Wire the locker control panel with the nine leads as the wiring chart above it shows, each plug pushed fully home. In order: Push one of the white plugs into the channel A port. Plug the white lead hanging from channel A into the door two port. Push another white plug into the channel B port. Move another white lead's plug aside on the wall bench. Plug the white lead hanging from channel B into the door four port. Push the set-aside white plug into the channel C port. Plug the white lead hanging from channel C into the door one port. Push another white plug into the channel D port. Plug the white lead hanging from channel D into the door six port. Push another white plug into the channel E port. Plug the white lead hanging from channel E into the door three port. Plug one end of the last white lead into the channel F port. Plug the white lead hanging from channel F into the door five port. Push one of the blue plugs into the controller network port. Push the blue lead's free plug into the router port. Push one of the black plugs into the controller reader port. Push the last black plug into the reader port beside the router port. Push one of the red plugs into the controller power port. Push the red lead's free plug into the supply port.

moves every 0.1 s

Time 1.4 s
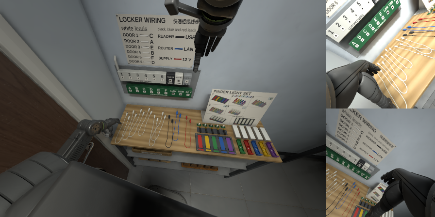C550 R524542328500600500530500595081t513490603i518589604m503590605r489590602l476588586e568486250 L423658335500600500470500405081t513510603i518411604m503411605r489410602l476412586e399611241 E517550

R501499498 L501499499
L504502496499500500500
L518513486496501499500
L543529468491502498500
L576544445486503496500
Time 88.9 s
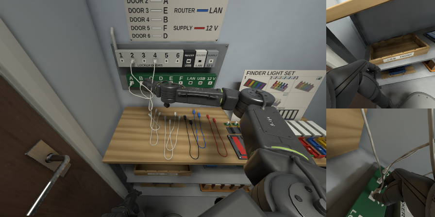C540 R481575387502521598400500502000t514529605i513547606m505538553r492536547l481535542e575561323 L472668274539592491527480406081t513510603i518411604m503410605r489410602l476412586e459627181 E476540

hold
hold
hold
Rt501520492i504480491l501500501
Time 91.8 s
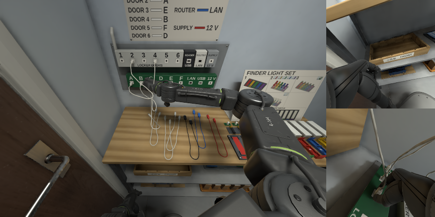C540 R482575389502521598400500502005t513527604i513550606m505538553r492537547l482535543e574562323 L472668274539592491527480406081t513510603i518411604m503410605r489410602l476412586e459627180 E476540

R501488484t500493500i499508499m500499504r500498502l500499501e503492499
R505480477t499495500r500499503l500498504e511486496
R520480471i499505500m500499506r500498505l500499503
R536486467i500501500m500500505r500499503l500499502
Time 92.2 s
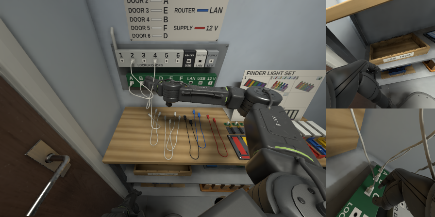C540 R485570383502520598400500502013t513522604i512558605m506536558r492535551l482534546e578559321 L472668274539592491527480406081t513510603i518411604m503410605r489410602l476412586e459627180 E476540

R550497467i500499500r500500502l500500501
R554506469499499499500m500501503r500500502l500500501
R545516477495495498500m500500502l500500501
R531524485490491497500l500500501
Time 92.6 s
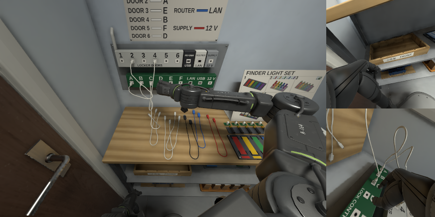C540 R500573374500523597400501499013t513522604i513557605m506537561r492534553l482533547e593558312 L472668274539592491527480406081t513510603i518411604m503410605r489410602l476412586e458627181 E476540

R517533493486487496500r500499502l501499503
R509539498484485496500
R504543500484484495500l500500501
R502544501483483496500l500500501
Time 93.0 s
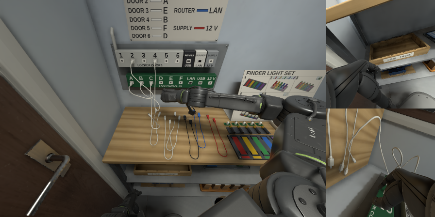C540 R503586373486539591402505482013t513522604i513557605m506536562r492533555l482533550e598558306 L472668274539592491527480406081t513510603i518411604m503410605r489410602l476412586e459627181 E476540

R502543501484484496500
R501539502485486497500
R502537502486487496500
R502537503487487496500
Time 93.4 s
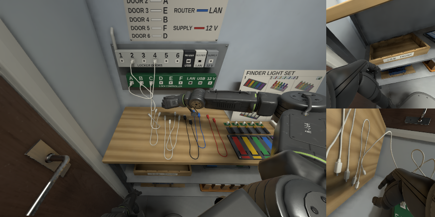C540 R504600373474555579406505466013t513522604i513557605m506536562r492533555l482533550e596555308 L472668274539592491527480406081t513510603i518411604m503410605r489410602l476412586e459627180 E476540

R501537503486487496500
R497535503485485496500
R490532502485485497500
R475529502489488498500
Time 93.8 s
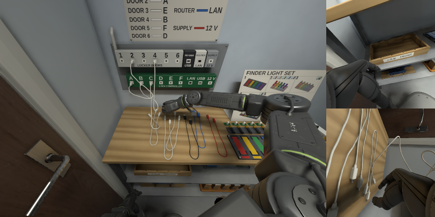C540 R502612375465568565413502451013t513522604i513557605m506536562r492533555l482533550e592560312 L472668274539592491527480406081t513510603i518411604m503410605r489410602l476412586e458627180 E476540

R460525503493492499500
R447519503e456508526
R443512503e455503524
R450505503e459501520
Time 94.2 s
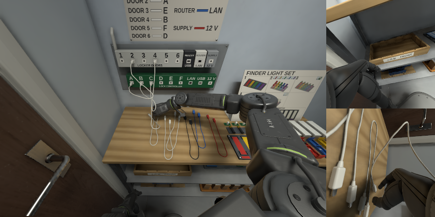C540 R486619376462571559415500447013t513522604i513557605m506536562r492533555l482533550e579564320 L472668274539592491527480406081t513510603i518411604m503410605r489410602l476412586e459627180 E476540

R462502502e470499513
R476500501
R487500499
R494499499
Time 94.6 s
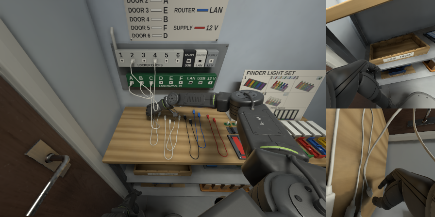C540 R478619377463571560415500447013t513522604i513557605m506536562r492533555l482533550e571563324 L472668274539592491527480406081t513510603i518411604m503410605r489410602l476412586e459627180 E476540

hold
hold
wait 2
R499506499500498500500
R500513500500496500500
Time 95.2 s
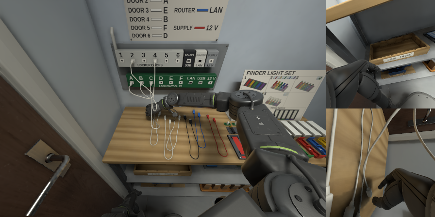C540 R478620377462571560416500446013t513522604i513557605m506536562r492533555l482533550e570564324 L472668274539592491527480406081t513510603i518411604m503410605r489410602l476412586e459627180 E476540

R500517500
R500515500
R499510499
hold
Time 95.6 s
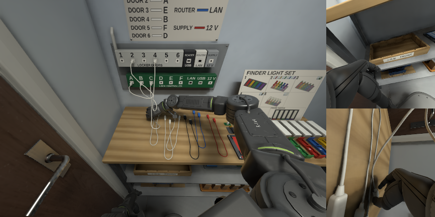C540 R478625377461571558417500444013t513522604i513557605m506536562r492533555l482533550e569568324 L472668274539592491527480406081t513510603i518411604m503410605r489410602l476412586e459627180 E476540

hold
hold
R500499499t500502500i500497500
Rt500504500i500494500
hold
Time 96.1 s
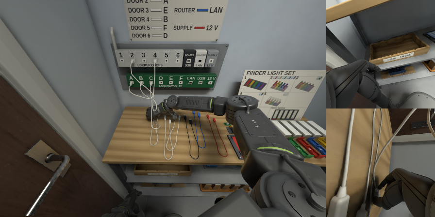C540 R478625377461571558417500444010t513523604i513555606m506536562r492533555l482533550e569569324 L472668274539592491527480406081t513510603i518411604m503410605r489410602l476412586e459627180 E476540

Rt500504500i501494500
Rt500503500i501494500
Rt500503500i501494500
Rt500503500i500496500
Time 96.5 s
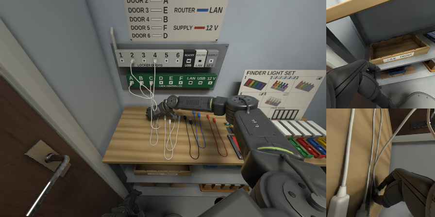C540 R478625377461571558417500444004t513526604i513549606m506536562r492533555l482533550e569568324 L472668274539592491527480406081t513510603i518411604m503410605r489410602l476412586e459627180 E476540

Rt500503499i500495498l500500499
Rt501508497i502491496m500500498r500501498l500500498
Rt501510496i502489495m500500497r500500497l501500498
Ri502491496l501500498
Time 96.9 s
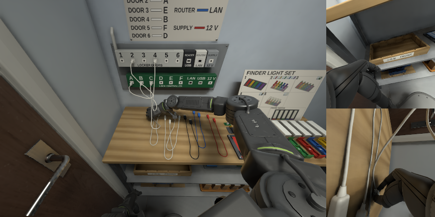C540 R478625377461571558417500444002t513527604i514547605m506536560r492534554l482533549e569568324 L472668274539592491527480406081t513510603i518411604m503410605r489410602l476412586e459627180 E476540

Rt501511497i501490497m500500497r500500498l501500498
Rm500500497r500500498l500500498
Rr500500498l500500498
Ri502489496m500500497r500500498l500500498
